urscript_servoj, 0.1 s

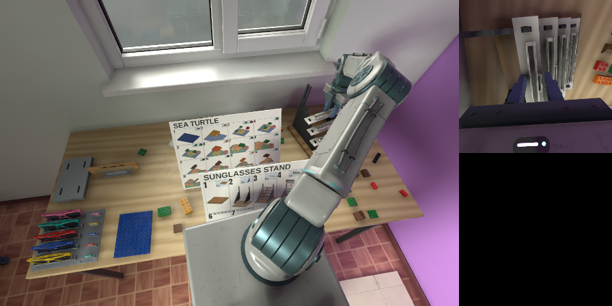R joints 54 69 26 58 -32 62 -127, 537 -461 154, -8 -2 -100, -98 -17 9, 32. Torso joints 596. Base. Head -14 57. Camera -9 133 871, 52 -13 -84, -25 -97 0
servoj([0.9456, 1.1992, 0.4454, 1.0106, -0.5593, 1.0886, -2.2132])
rq_move(181)
set_torso([0.596])
set_base([0.000, 0.000, 0.0000])
set_head([-0.2504, 0.9991])

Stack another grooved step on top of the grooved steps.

servoj([0.9456, 1.1867, 0.4453, 1.0201, -0.5563, 1.0927, -2.2069])
set_base([0.000, 0.000, -0.0001])
